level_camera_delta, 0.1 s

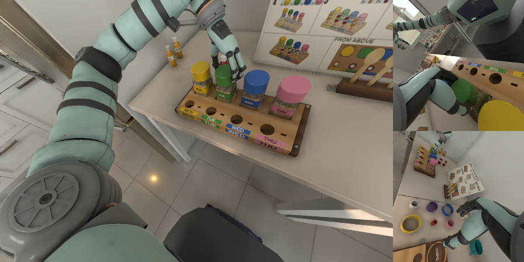R 600 59 -68, 0 100 0, -28 0 96, 64, tips 12 1 105, 18 78 105, 4 78 105. L 31 237 320, 0 100 0, -61 1 79, 51, tips 12 -8 104, 17 -71 105, 3 -71 105. Base. Head 33 40. Camera 1150, -17 84 52, 98 20 0

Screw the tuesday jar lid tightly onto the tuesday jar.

R500500499500500500501t500500500i500500500 L500501500500500500485t501485499i500511499m501505500 B500500500
